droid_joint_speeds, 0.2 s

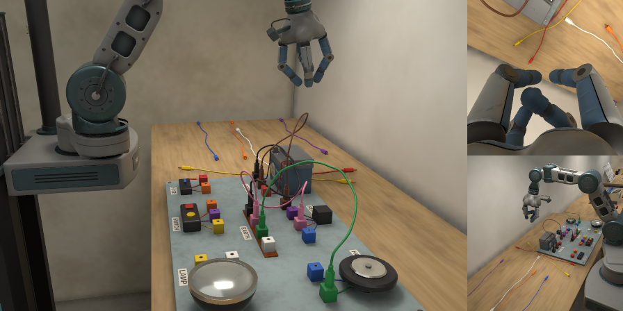R joints 69 -73 24 66 -24 74 -51, 597 -63 1109, 23 13 -97, 18 97 17, 0, tips 0 -20 157, 22 0 157, 0 -23 109, -22 0 158. Torso joints 594. Base. Camera 251 -1026 1247, 16 93 -32, 99 -17 1

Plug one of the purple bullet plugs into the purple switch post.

[-0.86, 0.48, 0.35, -0.53, 0.07, 0.29, 0.07, 1.00, 0.000, 0.000, 0.000, 0.000, 0.000, 0.000, 0.000, 0.000, 0.000, 0.000, 0.000, 0.000, 0.000, 0.000, 0.000, 0.00]
